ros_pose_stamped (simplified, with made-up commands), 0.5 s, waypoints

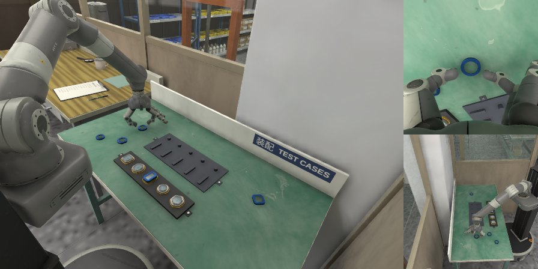R 672 88 24, 0 0 -100, 64 -77 0, 51, tips 0 -38 160, 30 125 157, 0 36 162, -30 125 157. Base. Camera -180 -493 685, 78 22 -58, 31 -95 6
pose: {position: {x: 0.6716, y: 0.0878, z: 0.0240}, orientation: {x: 0.941, y: 0.340, z: 0.000, w: 0.001}}
gripper: {position: 0.0506}
thumb: {thumb_x: 0.0000, thumb_y: -0.0380, thumb_z: 0.1603}
index: {index_x: 0.0303, index_y: 0.1246, index_z: 0.1572}
middle: {middle_x: 0.0000, middle_y: 0.0358, middle_z: 0.1625}
ring: {ring_x: -0.0303, ring_y: 0.1248, ring_z: 0.1568}
base: {forward: 0.0000, left: 0.0000, turn_left: 0.000}

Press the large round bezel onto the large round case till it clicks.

pose: {position: {x: 0.6720, y: 0.0875, z: 0.0038}, orientation: {x: 0.940, y: 0.340, z: 0.000, w: 0.001}}
gripper: {position: 0.0458}
thumb: {thumb_x: 0.0000, thumb_y: -0.0340, thumb_z: 0.1583}
index: {index_x: 0.0303, index_y: 0.1239, index_z: 0.1573}
middle: {middle_x: 0.0000, middle_y: 0.0318, middle_z: 0.1605}
base: {forward: 0.0001, left: 0.0000, turn_left: 0.000}
